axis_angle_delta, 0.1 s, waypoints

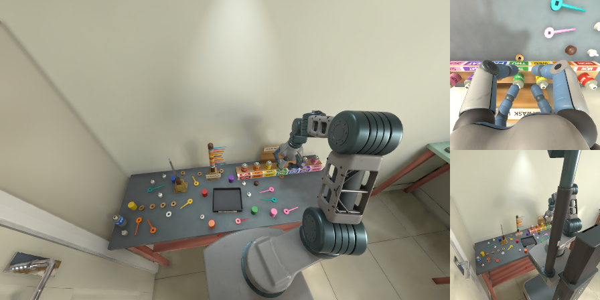R 445 -275 128, 7 -1 -100, 77 63 5, 43, tips 0 -31 157, 31 0 157, 0 31 158, -31 0 157. Base. Camera 17 145 788, 66 -16 -73, -23 -97 0

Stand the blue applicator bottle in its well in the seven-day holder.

position: -0.8 5.3 0.0; rotation: 0.10 -1.00 0.02 0.9; gripper: 4.3; index: 0.0 0.0 0.0; middle: 0.0 0.0 0.0; ring: 0.0 0.0 0.0
base: 0.0 0.0 0.0
